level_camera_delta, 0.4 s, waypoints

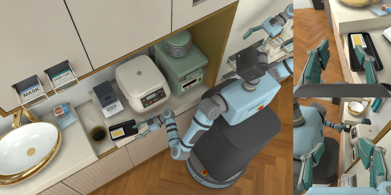R 464 1064 909, -78 49 -39, -51 -14 85, 79. L -165 1515 621, -87 42 -27, -29 1 96, 60. Camera 2390, -6 87 49, 100 7 0

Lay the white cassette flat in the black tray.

done
